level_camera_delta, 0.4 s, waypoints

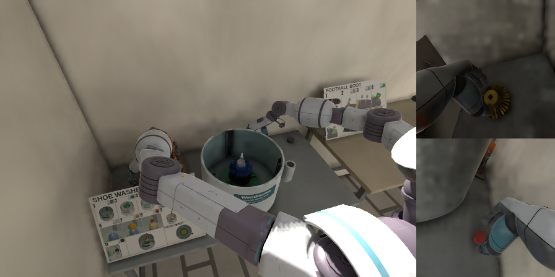R 254 944 1023, 1 100 1, -99 0 13, 55, tips 21 20 153, 33 95 155, 9 96 154. L -364 946 755, 0 100 -1, 74 1 67, 58, tips 22 -19 154, 34 -98 155, 9 -98 155. Base. Camera 1021, -2 67 74, 100 3 0

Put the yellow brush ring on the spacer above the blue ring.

R500500500500500500501t500500500i500500500m500500500 L499531500500500500499t500500499i500501500m500501500 B500500500
